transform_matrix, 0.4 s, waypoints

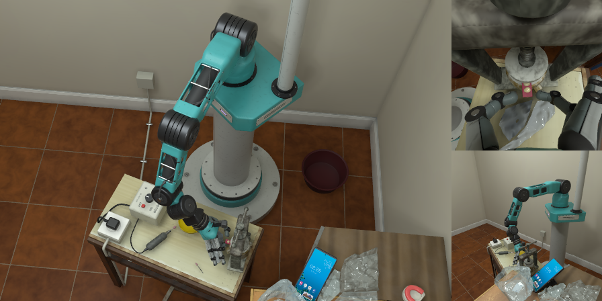R 374 395 639, -36 59 -72, 81 59 7, 25, tips 0 -20 107, 19 86 108, 0 19 109, -19 86 109. Camera 840 884 2391, -34 -38 -86, -77 64 2
matrix: -0.464 0.807 -0.365 0.374 0.559 0.586 0.586 0.395 0.687 0.068 -0.723 0.639; gripper: 0.025; thumb: 0.000 -0.020 0.107; index: 0.019 0.086 0.108; middle: 0.000 0.019 0.109; ring: -0.019 0.086 0.109

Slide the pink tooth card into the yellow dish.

matrix: -0.464 0.808 -0.364 0.369 0.559 0.585 0.587 0.401 0.687 0.069 -0.724 0.636; gripper: 0.024; middle: 0.000 0.020 0.108
